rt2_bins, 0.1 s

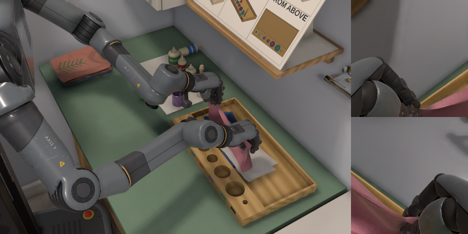R 676 -205 106, 36 8 -93, 91 19 37, 0, tips 15 38 124, 24 51 125, 6 50 125, -13 48 121. L 644 -29 140, 37 9 -93, -91 -19 -38, 0, tips 16 -39 123, 24 -49 124, 6 -49 123, -13 -47 121. Camera 261 -930 991, 19 70 -69, 96 -27 -1

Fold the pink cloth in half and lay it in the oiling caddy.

0 127 128 125 128 128 128 255 128 128 128 128 128 128 128 128 128 128 128 128 127 128 126 128 128 128 255 128 128 128 128 128 128 128 128 128 128 128 128
